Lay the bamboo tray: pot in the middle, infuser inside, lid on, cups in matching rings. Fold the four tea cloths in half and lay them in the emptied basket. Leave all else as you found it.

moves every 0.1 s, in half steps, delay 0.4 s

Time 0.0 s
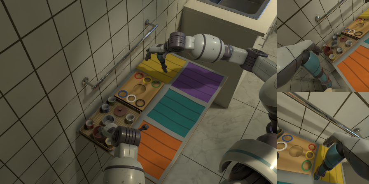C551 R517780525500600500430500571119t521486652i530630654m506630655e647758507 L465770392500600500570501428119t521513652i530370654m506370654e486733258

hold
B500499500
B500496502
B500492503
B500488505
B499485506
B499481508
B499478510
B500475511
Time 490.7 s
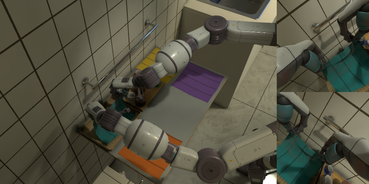C551 R464783468476597509409475533000t522551652i530569654m506568653e591721527 L439781433483597517567525430000t522449651i529430653m506430653e564760360

R522466483499500496500 L524464482497500496500
R524464482497500496500 L524464484497502496500
R524464484497500494500 L522464485497502496500
R522464487 L522464485497500496500
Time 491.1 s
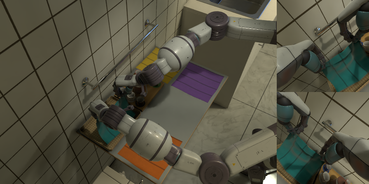C551 R469775464479598507408478534000t522551652i530569654m506568653e592717529 L444773430485598516567522429000t522449651i529430653m506430653e565758354

R520464485499500496500 L522464485
R522464485 L522462487498500498500
R522462485499500496500 L520462485498500498500
R522462485 L520462487
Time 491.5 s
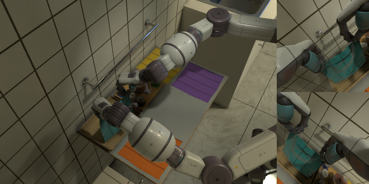C551 R475767461482598506408481534000t522551652i530569654m506568653e592712530 L449766426487598514567519428000t522449651i529430653m506430653e566756350

R522462485 L522464485497500496500
R526468482499500496500 L526468482
R527472480 L530472481
R531482475 L533482479
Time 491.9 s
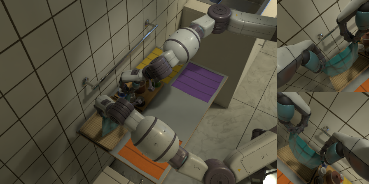C551 R479759458483598506407482534000t522551652i530569654m506568653e593707531 L454758423488598512568517429000t522449651i529430653m506430653e566753345

R535490475500500498500 L535490475498500498500e517492463
R537498474497500496500 L537498474497500496500
R535502475 L537500474
R535512475 L535512477
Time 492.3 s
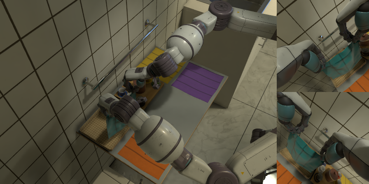C551 R485753454485599505407484534000t522551652i530569654m506568653e593703532 L460751420489599511568516428000t522449651i529430653m506430653e568751341

R531520477 L531520477
R524528484 L524528482
R516532487 L515532490
R507532495 L507532495
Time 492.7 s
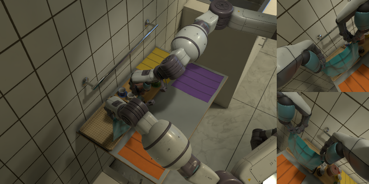C551 R493753448486599504407485534000t522551652i530569654m506568653e593702532 L468751414490599510568514428000t522449651i529430653m506430653e572751332

R504526497e498522498 L504526497
R500518500e498516498 L502518500
R500512500 L502512500
hold
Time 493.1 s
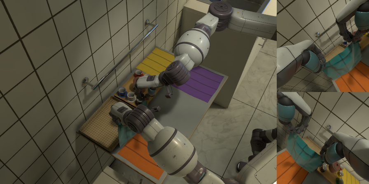C551 R498759445486599504407486534000t522551652i530569654m506568653e593704532 L473757411490599510568514428000t522449651i529430653m506430653e578753326

hold
hold
hold
hold
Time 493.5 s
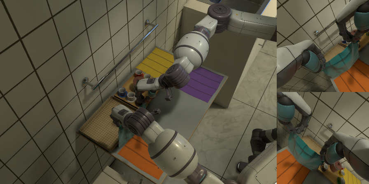C551 R498762445486599504407486534000t522551652i530569654m506568653e593707532 L473760411490599510568514428000t522449651i529430653m506430653e579755325

hold
hold
hold
hold
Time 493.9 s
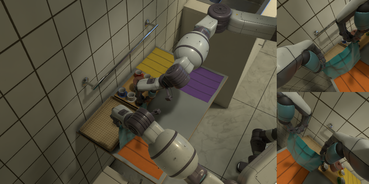C551 R498762445486599504407486534000t522551652i530569654m506568653e593707532 L473760411490599510568514428000t522449651i529430653m506430653e579755325

hold
hold
hold
hold
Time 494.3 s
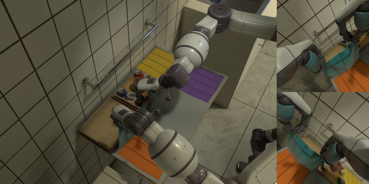C551 R498762445486599504407486534000t522551652i530569654m506568653e593707532 L473760411490599510568514428000t522449651i529430653m506430653e579755325

hold
hold
hold
hold
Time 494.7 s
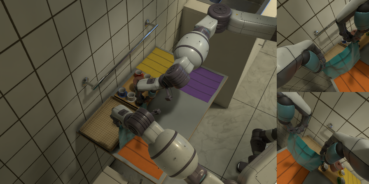C551 R498762445486599504407486534000t522551652i530569654m506568653e593707532 L473760411490599510568514428000t522449651i529430653m506430653e579755325

R496502503 L494502503
R491504505 L489504506
R485506510 L483506511500502500500
R480508515502500500500 L480506513
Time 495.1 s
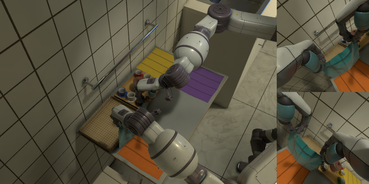C551 R498762445486599504407486534000t522551652i530569654m506568653e593707532 L473760411490599510568514428000t522449651i529430653m506430653e579755325

R476508518502500502500 L476508516502500502500
R476508516 L476508518502500502500
R476510518500500502500 L476510516
R476510518 L474510518502500502500
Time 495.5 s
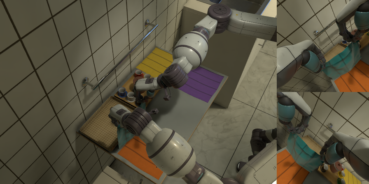C551 R496763446487599505407486534000t522551652i530569654m506568653e593707532 L471761412490599510568514428000t522449651i529430653m506430653e578755327

R476512518500500502500 L474512518
R474512518 L476512516
R476512518500500502500 L478514515500500502500
R476512516501500504500 L478514515
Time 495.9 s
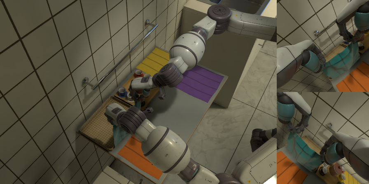C551 R491765450486599506407485534000t522551652i530569654m506568653e593708532 L465763416490599511567515428000t522449651i529430653m506430653e575756332

R478514515 L478514517500500502500
R478516515 L476514516502500502500
R478518515500500502500 L476516516
R478518515 L478518515500500502500
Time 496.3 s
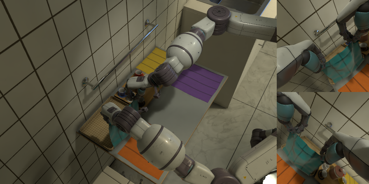C551 R485768454485599506407484534000t522551652i530569654m506568653e593710532 L460766419489599512567516428000t522449651i529430653m506430653e572757338

R478518515500500502500 L480518515501500504500
R478516515 L480518513
R480516515501500504500 L480518515
R480518515 L480518515502500502500
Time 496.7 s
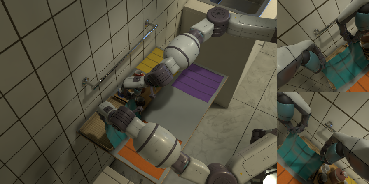C551 R480771457484598506407483534000t522551652i530569654m506568653e592712531 L455769423489598513567517428000t522449651i529430653m506430653e570758343

R480520517501500504500 L478518515
R480520515 L478518515503500504500
R480520515503500504500 L480518515
R480518513 L480520513503500504500
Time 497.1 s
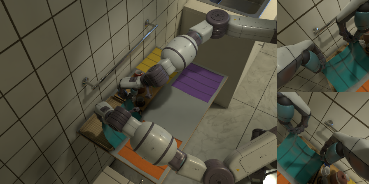C551 R475775460482598507408481533000t522551652i530569654m506568653e592714530 L450773426488598514567519428000t522449651i529430653m506430653e568759348

R480516513501500504500 L480518515
R478518513501500504500 L480518513502498502500
R478518515501500504500 L480518513503498504500
R480518515503500504500 L478520513503500504500e494498517
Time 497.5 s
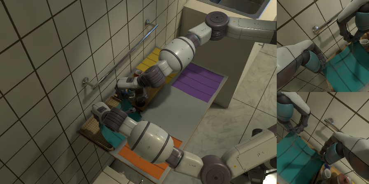C551 R471779464480598508408479533000t522551652i530569654m506568653e592717529 L446777429486598516566521428000t522449651i529430653m506430653e566760352

R480518515503500506500 L480518513503500504500
R480518513501500506500 L478514515503500504500
R478518515501500506500 L480518515503500504500
R478516515 L478516515505500503500
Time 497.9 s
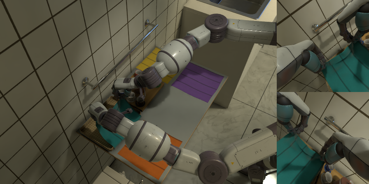C551 R466783467478597508409477533000t522551652i530569654m506568653e591719527 L441781432484597517566524429000t522449651i529430653m506430653e565761357

R478516517503500506500 L478518513505500505500
R480514515503500508500 L478514515505500505500
R480514513503500508500 L480514515505500505500
R482512513501500506500 L480510513
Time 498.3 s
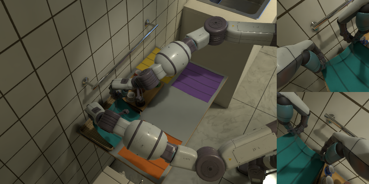C551 R461787470475596509409473533000t522551652i530569654m506568653e591722526 L436785435482596520566526429000t522449651i529430653m506430653e563761362

R484510513501500506500 L484512513503500504500
R487506510 L487506510503498504500
R491504507 L491506505
R494502503502500502500 L494502503502500502500
